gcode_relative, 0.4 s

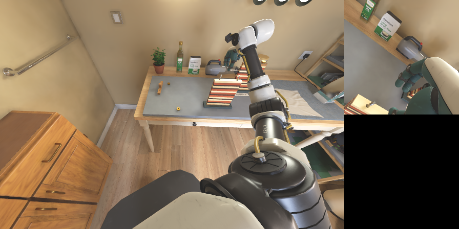R 474 -631 338, 2 -1 -100, 86 -50 2, 35, tips 15 22 124, 24 72 125, 6 72 125, -10 40 66, -21 39 59. Base. Head -29 49. Camera 71 -40 666, 55 -31 -77, -48 -88 2

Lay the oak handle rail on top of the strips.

G91 G1 X4.3 Y-2.4 Z-3.5 A0.1 B0.2 C0.0 S34.8
M100 (base) 64.0 -29.0 7.9
